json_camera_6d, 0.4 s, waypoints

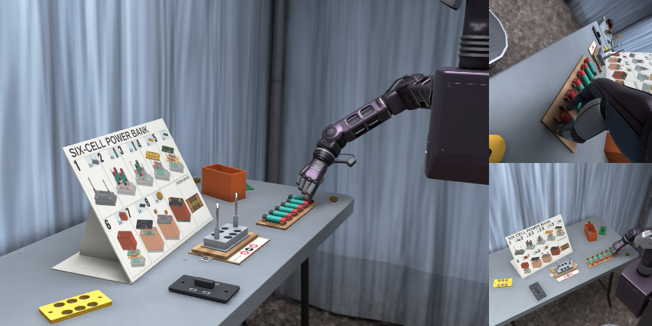R 187 105 1662, -29 89 34, -44 19 -88, 15, tips 13 20 104, 13 59 105, 5 37 63, -8 34 56, -18 33 50. Base. Camera 505, 3 -97 -23
{"arm": {"position": [0.187, 0.105, 1.662], "rotation": [0.849, 0.406, -0.339, -0.442, 0.194, -0.876], "gripper": 0.015, "thumb": [0.013, 0.020, 0.104], "index": [0.013, 0.059, 0.105], "middle": [0.005, 0.037, 0.063], "ring": [-0.008, 0.034, 0.056], "little": [-0.018, 0.033, 0.050]}, "base": [0.000, 0.000, 0.000]}

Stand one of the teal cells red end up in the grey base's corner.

{"arm": {"position": [0.184, 0.106, 1.663], "rotation": [0.848, 0.408, -0.339, -0.443, 0.195, -0.875], "gripper": 0.008, "thumb": [0.013, 0.026, 0.104], "index": [0.013, 0.054, 0.105], "middle": [0.005, 0.037, 0.063], "ring": [-0.009, 0.034, 0.056], "little": [-0.018, 0.033, 0.051]}, "base": [0.000, 0.000, 0.000]}
